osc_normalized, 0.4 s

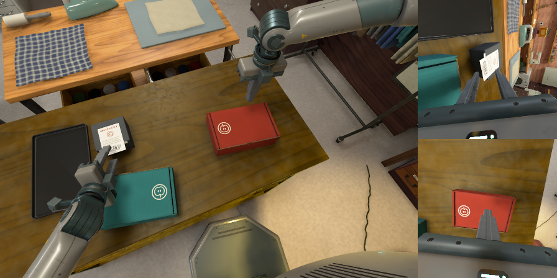R 607 -53 188, 0 0 -100, 2 -100 0, 0. L 512 442 113, 82 -5 -58, 58 11 81, 44. Base. Camera 215 211 781, 40 -14 -91, -21 -98 5

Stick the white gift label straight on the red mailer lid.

[0.000, 0.000, 0.000, 0.000, 0.000, 0.000, 1.00, 0.171, -0.009, -0.127, 0.000, 0.000, 0.000, 0.31, 0.000, 0.000, 0.000]
